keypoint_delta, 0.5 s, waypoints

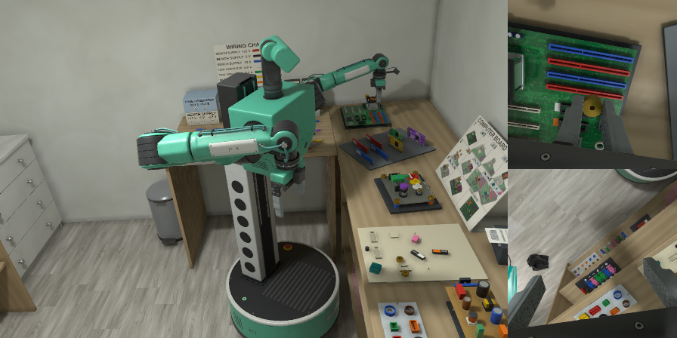R 26 726 1020, 0 100 0, 56 0 83, 110. L 572 950 2204, -1 100 -1, -7 -1 -100, 21. Base. Camera 1085, -6 51 86, 99 11 0

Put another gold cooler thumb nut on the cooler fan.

R500500500 L523511608510500508491499498 B500500500
